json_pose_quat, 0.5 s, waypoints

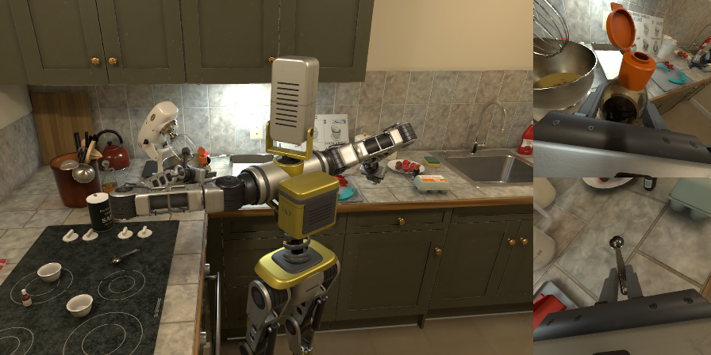R 204 -710 48, 18 -64 -75, -96 -27 0, 15. L 434 103 210, 44 -83 -34, -89 -46 0, 59. Base. Camera -845 733 842, 73 -53 -42, -59 -81 1
{"right": {"position": [0.204, -0.710, 0.048], "rotation": [0.217, 0.744, -0.566, 0.283], "gripper": 0.015}, "left": {"position": [0.434, 0.103, 0.210], "rotation": [0.297, 0.700, -0.424, 0.491], "gripper": 0.059}, "base": [0.000, 0.000, 0.000]}

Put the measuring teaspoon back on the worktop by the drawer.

{"right": {"position": [0.201, -0.713, 0.022], "rotation": [0.219, 0.740, -0.571, 0.281], "gripper": 0.000}, "left": {"position": [0.434, 0.103, 0.211], "gripper": 0.049}}
